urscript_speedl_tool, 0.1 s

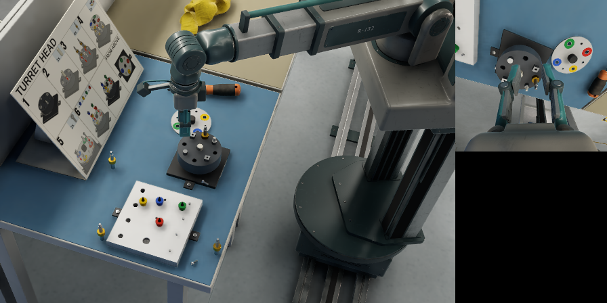R -25 1145 1003, 0 100 0, -12 0 99, 34. Camera 2065, 5 78 63, 100 -7 0

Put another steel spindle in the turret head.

speedl(in_tool([0.210, -0.034, 0.031, 0.00, 0.00, 0.00]), a=5)
rq_move(165)
